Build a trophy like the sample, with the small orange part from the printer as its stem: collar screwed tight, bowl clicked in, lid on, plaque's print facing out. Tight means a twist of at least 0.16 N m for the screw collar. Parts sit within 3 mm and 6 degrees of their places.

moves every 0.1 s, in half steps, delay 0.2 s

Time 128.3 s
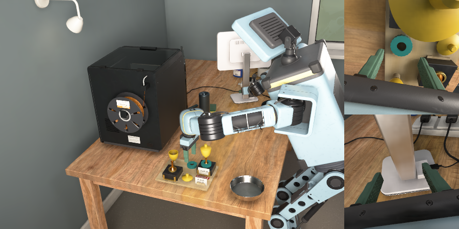C528 R606748795486546587599500516076e680687769 L508754622500600500451500413066e528671553

R437486431476488495500 L500500500
R444488448481490496500
R459494465485492496500
R474496481491496498500
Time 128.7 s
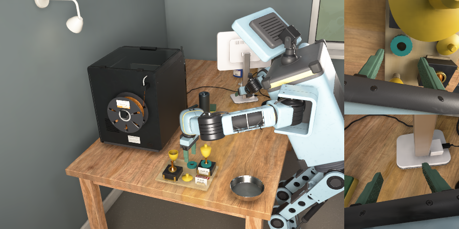C528 R595744778481561577597499525076e673690770 L508754622500600500452500413066e528671553

R489498494497498500500
hold
hold
hold
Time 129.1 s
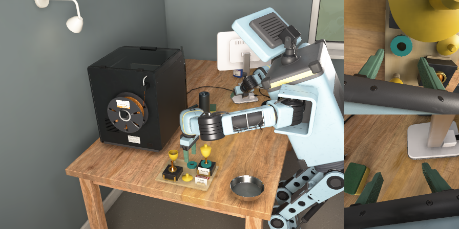C528 R589743773479567571596500529076e669693770 L508754622500600500451500413066e528671553

hold
hold
R502500501
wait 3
L504512498
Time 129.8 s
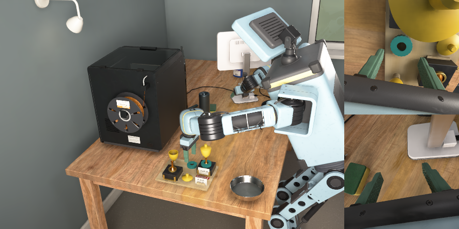C528 R589743773478567571596500529076e669693770 L508754622500600500451500413066e528671553

L508528499
L510542497
L507548498
L504542498
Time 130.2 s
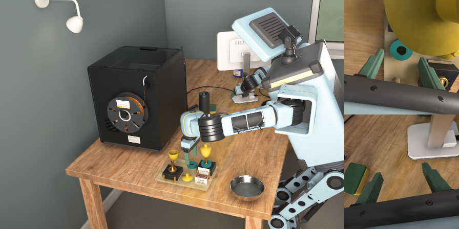C528 R589743773478567571596500529076e669693770 L509758622500600500451500413066e528673553

L500528500500500500500
hold
L502504501
hold
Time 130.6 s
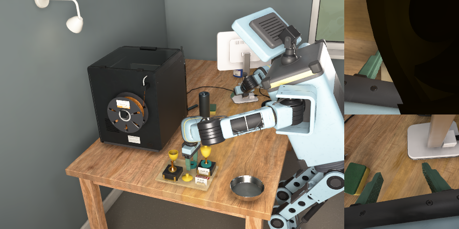C528 R589743773478567571596500529076e669693770 L510766622500600500451500413066e528677555

hold
L500500500500500500460
L500500500500500500460
L500500500500500500460
L500500500500500500490
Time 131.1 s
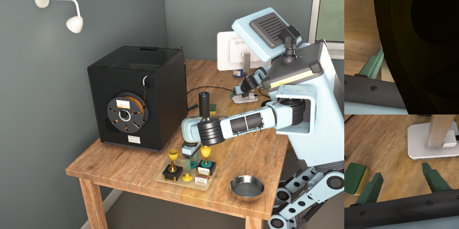C528 R589743773478567571596500529076e669693770 L510766622500600500451500413058e528677555

L500498500500500500490
L500490500500500500490
L498480499
L490462493500496500500
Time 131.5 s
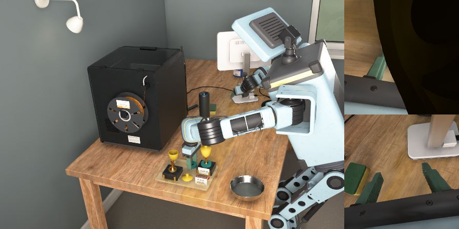C528 R589743773478567571596500529076e669693770 L510766622500600500451500413049e528677555

L481444486500486500500
L473440480500454500500e504468481
L467446478500422497500e505472484
L464450475500408497500e506478482
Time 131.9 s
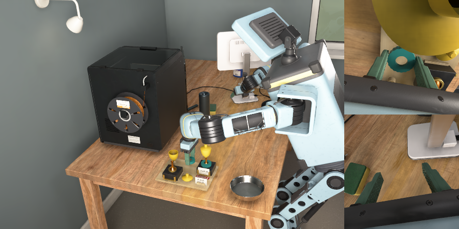C528 R589743773478567571596500529076e669693770 L507756620500600500460500408049e529674552

L462452474500404500500e507482480
L461454471500402500500e505482486
R500500500 L461458471500404500500e504480491
L460466473500404500500
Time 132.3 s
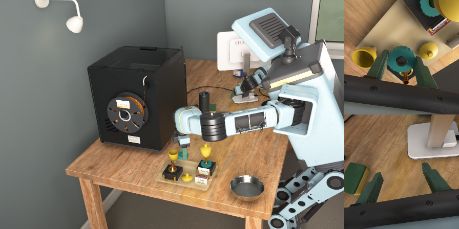C528 R589743773478567571596500529076e669693770 L499745614500600500529500404049e530668548

L464478475500404500500
L468488476500404500500
L473498480500406500500
L478514486500410500500e499504502
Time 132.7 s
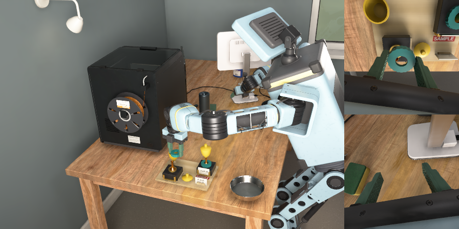C528 R589743773478567571596500529076e669693770 L491739609500600500586500449049e531666546

L486524492500418500500e497502508
L494524495500440500500
L497518498502462501500
L500514497500480500500
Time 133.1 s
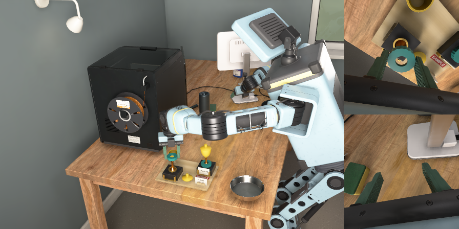C528 R589743773478567571596500529076e669693770 L487742606500600499599500512049e530666547

hold
hold
hold
L500510503
L499522504
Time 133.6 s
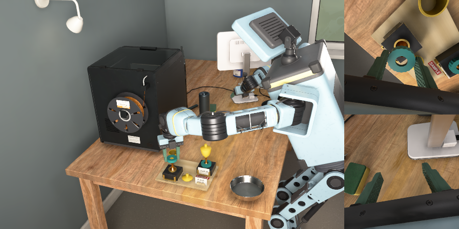C528 R589743773478567571596500529076e669693770 L486744606500600499597500524049e530667547

L500536503
L499544502
L500546500
L499540502502500501500
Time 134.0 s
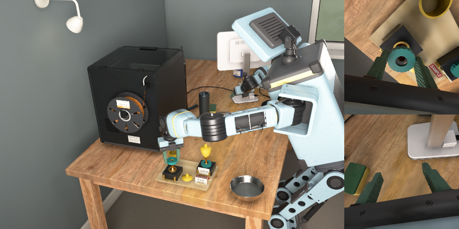C528 R589743773478567571596500529076e669693770 L486749606500600499597500524049e530669548

L500526500
L500514500
hold
hold
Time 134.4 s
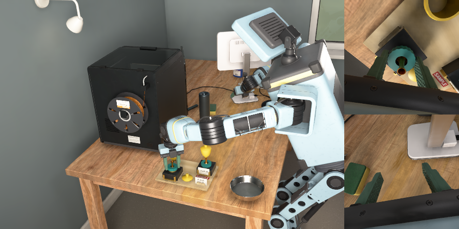C528 R589743773478567571596500529076e669693770 L486757606500600499597500524049e530673550

L500504500500516500500
L500506500500536500500
L500506500500566500500
L500506500500594500500e500498500
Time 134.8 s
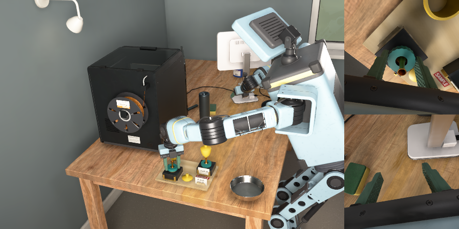C528 R590743773478567571596500529076e669693770 L486757606500600500598500519049e529674550

L500506500499606502500
L500506500499608502500
L500506500502606501500
L500506500500606503500
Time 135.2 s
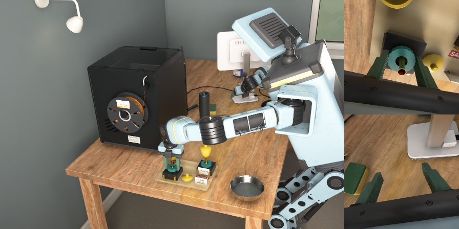C528 R590743773478567571596500529076e669693770 L486757606500600500591499458049e529674550

L500506500500606503500e499498502
L499506502502608501500
L499506502500608500500
L499506502500608503500
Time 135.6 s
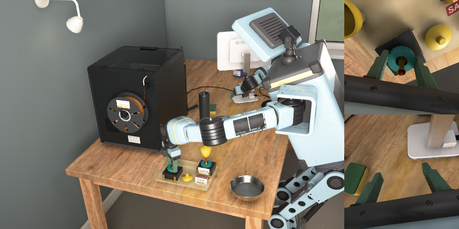C528 R590743773478567571596500529076e669693770 L486757606500600500532500405049e530674550

L499506502500608503500
L499506502500608500500
L499506502500606500500e499498502
L499504502499608502500
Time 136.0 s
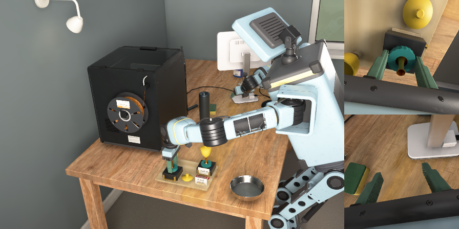C528 R590743773478567571596500529076e669693770 L486758606500600500453500412049e530675549

L500504503499608502500
L500504503499608502500
L500504503499608502500
L500504503500608503500e500498500
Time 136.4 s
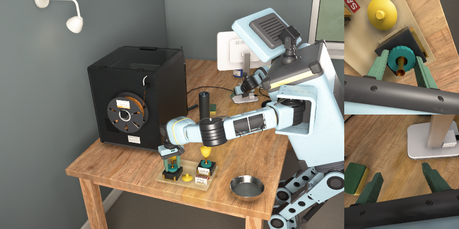C528 R589743773478567571596500529076e669693770 L486758606501600500404501472049e530675549

L500504503500608503500
L500504503500610503500
L500504503500608503500
L500504503500606503500
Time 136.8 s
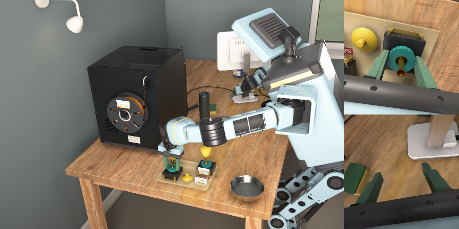C528 R589743773478567571596500529076e669693770 L486758606501600500414501551049e530675549

L500504503502608501500e500498500
L502504501502610501500
L502504501502608501500
L502504501502606501500
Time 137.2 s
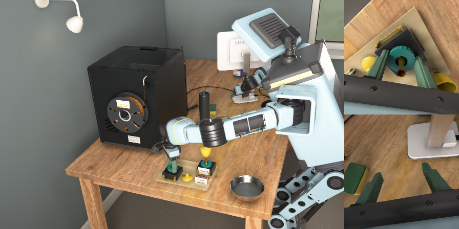C528 R590743773478567571596500529076e669693770 L486758606501600499477501597049e530675550

L502504501502596501500
L502504501500582500500e501498498
L501504498500550500500
hold
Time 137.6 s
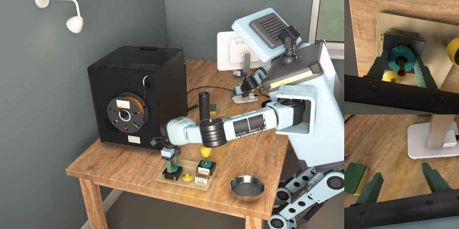C528 R590743773478567571596500529076e669693770 L486758606500600500552500585049e530676549

hold
hold
L501504498500500500519
hold
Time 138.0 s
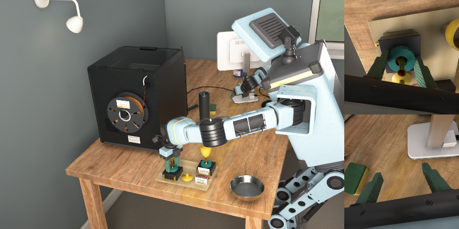C528 R590743773478567571596500529076e669693770 L486758606500600500569500572049e530675549

hold
hold
L500498500500492500500
L500496500500476500500
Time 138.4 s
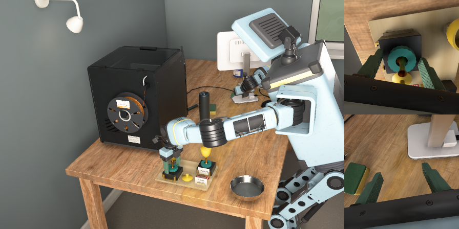C528 R589743773478567571596500529076e669693770 L486758606500600500569500572068e530675549

L499496502500450500500
L499498502501418498500
L500500500501400498500e499496502
L501500498501396498500
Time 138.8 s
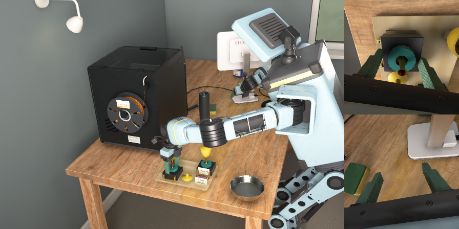C528 R589743773478567571596500529076e669693770 L486758606500600500553500585068e530675549

L502500501500392500500
L500500500500392500500
L500500500501392498500
L500500500501392498500e500494503
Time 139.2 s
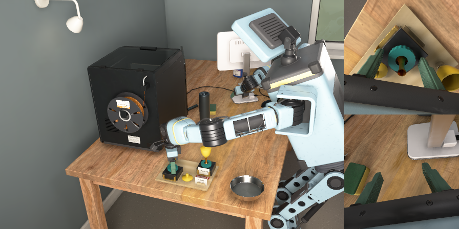C528 R589743773478567571596500529076e669693770 L486758606500600500477500597068e530675549

L500502500500392500500
L499500502502394501500
L501502498500392500500
L500498500500392500500
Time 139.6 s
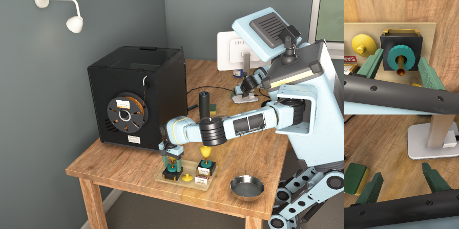C528 R589743773478567571596500529076e669692770 L486757606500600500413500550068e530674550

L500500500501394498500e499496502
L500500500503394500500
L500500500502392501500
L501500498500392500500
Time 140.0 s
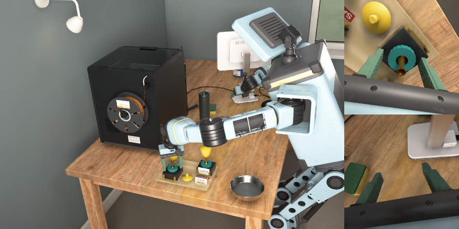C528 R589743773478567571596500529076e669693770 L486758606501600500404501470068e530675549

L500500500501392498500e498496503
L499500502501392498500
L500500500500394500500
L500500500500394500500
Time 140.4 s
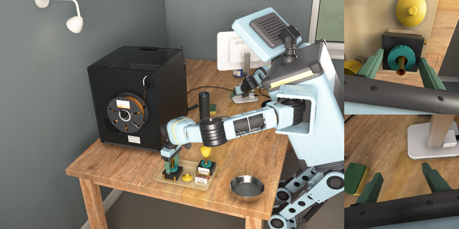C528 R589743773478567571596500529076e669693770 L486758606500600500457500410068e530674549

L500500500501392498500
L500500500501394498500e499496502
L500500500501394498500
L500500500500392500500
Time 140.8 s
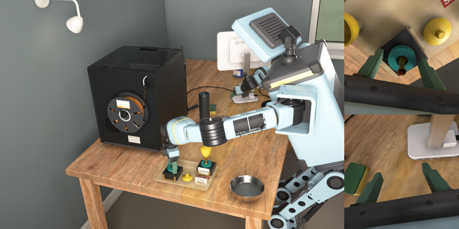C528 R589743773478567571596500529076e669693770 L486758606500600500537500407068e530675549

L500500500500392500500e499496502
L500500500501392498500
L500500500501398498500
L501500498500410500500
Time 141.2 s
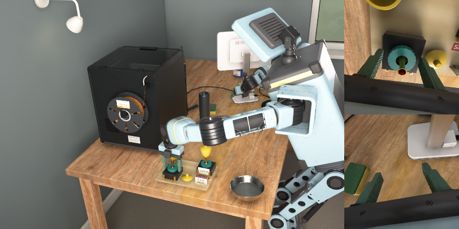C528 R589743773478567571596500529076e669693770 L486758606500600500593500463068e529674549

L500500500500436500500
L500500500500470500500
hold
hold
